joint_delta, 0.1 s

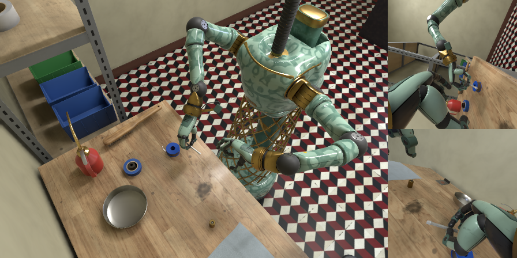R joints 130 7 46 97 70 25 -76, 473 47 76, 8 33 -94, 97 21 16, 0, tips 15 30 91, 17 44 92, 5 37 57. L joints 124 68 65 93 154 53 90, 437 180 152, 46 -34 -82, 4 93 -37, 41, tips 13 -3 97, 13 -76 99, 6 -36 63. Torso joints 573. Camera 748 444 865, -34 -46 -82, -80 60 0

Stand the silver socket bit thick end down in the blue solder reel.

R530473479494513510390501t500503498i500497498m500500500 L499500500501500498499499t500500500i500500500m500500499 T501
